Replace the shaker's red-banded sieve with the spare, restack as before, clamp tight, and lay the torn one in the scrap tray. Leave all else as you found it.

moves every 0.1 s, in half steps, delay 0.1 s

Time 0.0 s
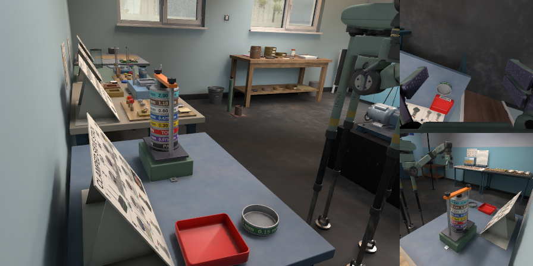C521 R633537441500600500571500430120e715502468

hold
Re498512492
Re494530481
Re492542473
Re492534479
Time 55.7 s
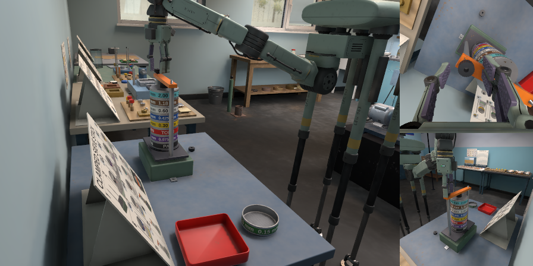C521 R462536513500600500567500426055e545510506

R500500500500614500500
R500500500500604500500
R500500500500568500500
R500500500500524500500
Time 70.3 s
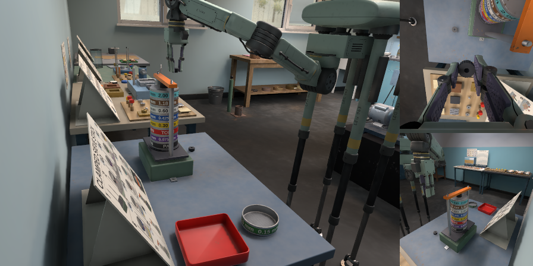C521 R478542536500600500409500459026e553509492

R513596515502540499500
R507604508500538500500
R504610507500538500500
R504608505500538500500
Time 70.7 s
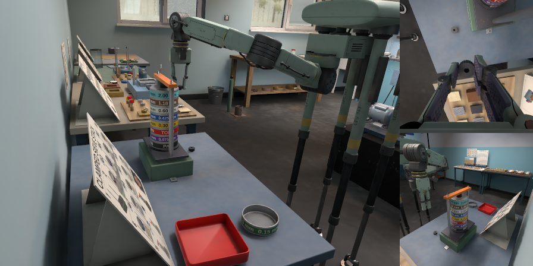C521 R481563539500600500401500486026e552520486

R505610503500538500500
R503608503500538500500e497562484
R504612505500538500500e495566489
R504612505500538500500
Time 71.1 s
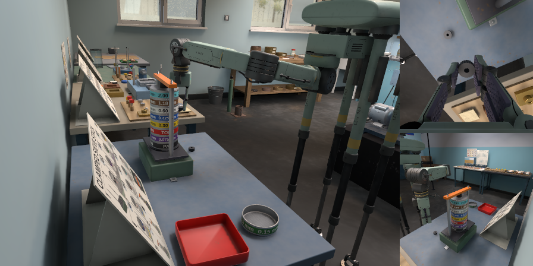C521 R482584540500600500401500511026e552529483

R504608505500538500500
R504606505500538500500
R504602505501536502500
R503580503501528502500
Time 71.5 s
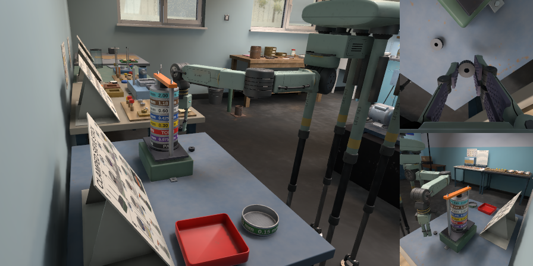C521 R482607541501600500408501539026e551542483

R502558501500520500500
R500538500500514500500
R500526500500510500500
R500514500
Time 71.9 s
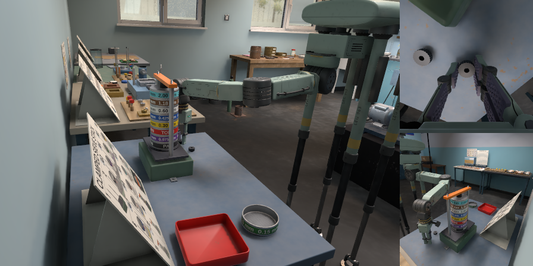C521 R483622541500600500416500555026e550549483

R500506500500502500516
hold
R500498500
hold
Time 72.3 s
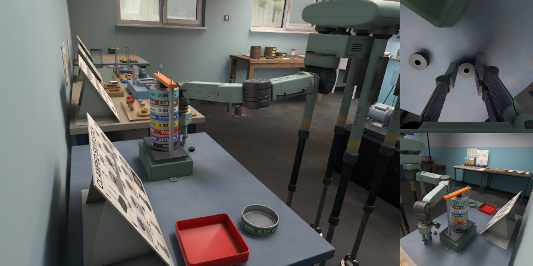C521 R483623541500600500417500556033e550550483

hold
hold
R499482498500508500500
R499460498500518500500
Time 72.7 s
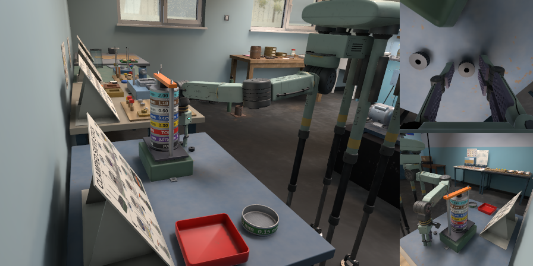C521 R483623541501600500417501556042e550549483

R501438498501528502500
R501426498500534500500
R500418494500538500500
R500414494500540500500
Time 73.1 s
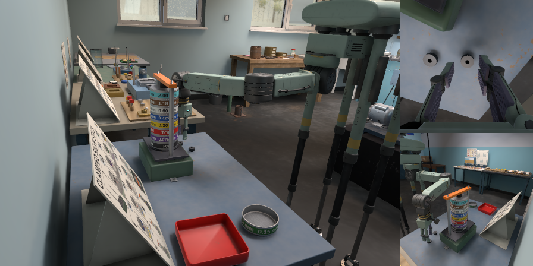C521 R483609541500600500432500573042e551541482

R502416493500538500500
R500416494499538498500
R500418494499538498500
R500416494500540500500
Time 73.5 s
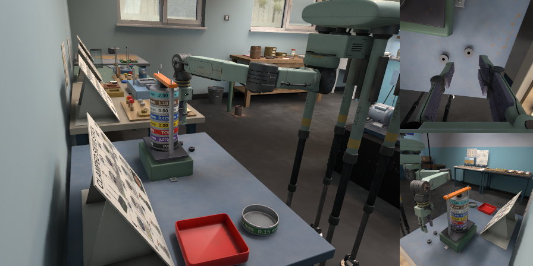C521 R483593539500600500452500588042e552534481

R500418494500538500500e505470503
R500418494499538498500e500472508
R500418494499538498500
R502418493500538500500
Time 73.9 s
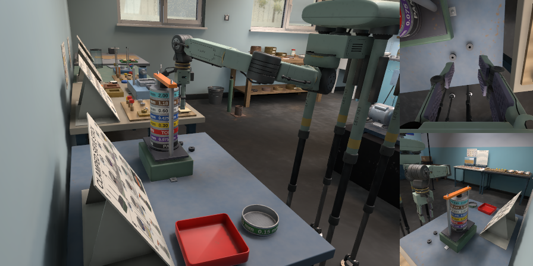C521 R483575538500600500479500598042e553527482

R502416493500538500500
R500416494500540500500
R498420492498538501500
R499426490498538501500
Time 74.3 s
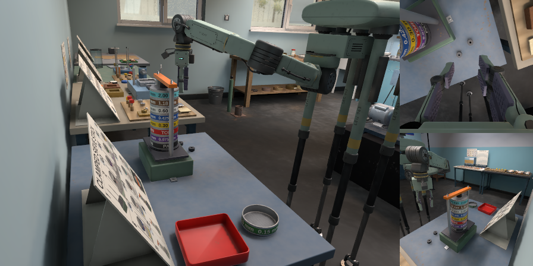C521 R483557537500600501509500600042e554519485

R497432482500538500500
R494438473499538498500
R492448465499538498500
R488458460500538500500
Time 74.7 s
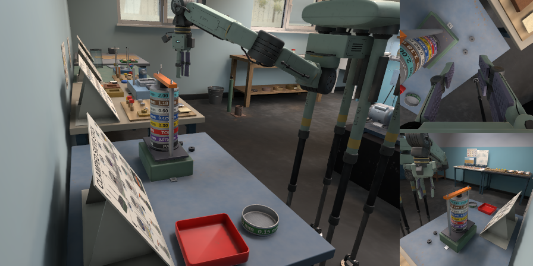C521 R482540532500600500539500592042e554512488

R485468450500540500500
R483476442498540501500
R481486435498538501500
R479492427498538501500
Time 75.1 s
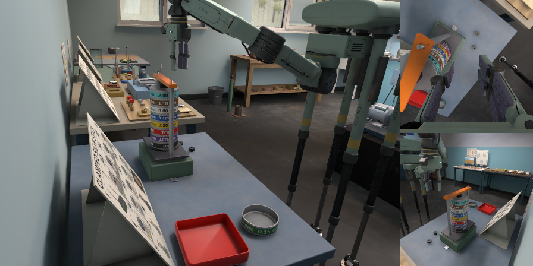C521 R480534522500600500561500579042e555510489

R477498421500540500500
R476502424501538502500
R475504422499538502500
R478504425498536501500
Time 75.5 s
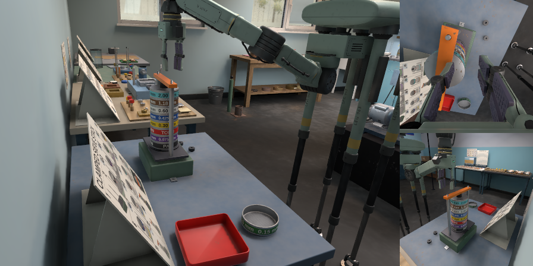C521 R474533504500600501583499556042e554510489

R483510441498528501500
R486518460498520501500
R492528479
R496532495498504501481
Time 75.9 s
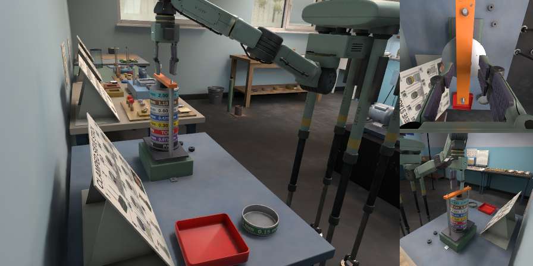C521 R471536494500600500592499540042e553511490

R500524500
R500510500
R500502500
hold
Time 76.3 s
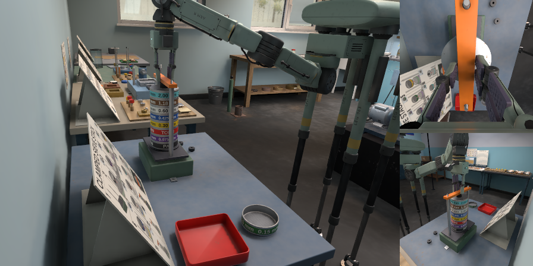C521 R470540493500600500592500538028e554513487

hold
R500486500500500500493
R500474500500500500504
R501464502
